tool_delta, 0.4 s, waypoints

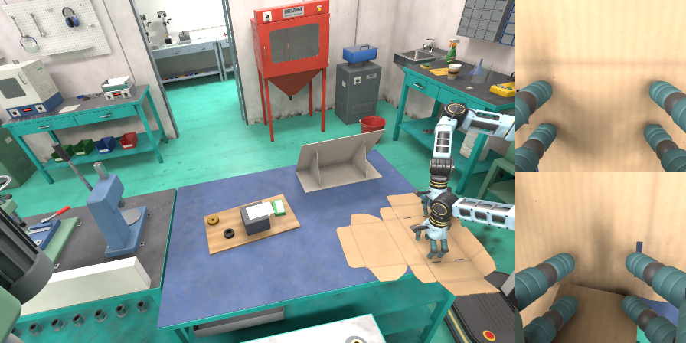R 639 903 804, 1 97 -25, -2 25 97, 35, tips 18 -26 131, 19 26 131, -19 25 131, -19 -26 131. L 550 919 664, 0 100 0, -2 0 100, 69, tips 19 43 131, 19 -42 131, -19 -43 131, -19 43 131. Base. Camera 936, -8 58 81, 99 13 0

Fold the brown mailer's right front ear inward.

R557548462513499500501t500500500i500499500m500500500r500500500 L499500509499500499501t500500500i500500500m500506501r500502501 B500500500
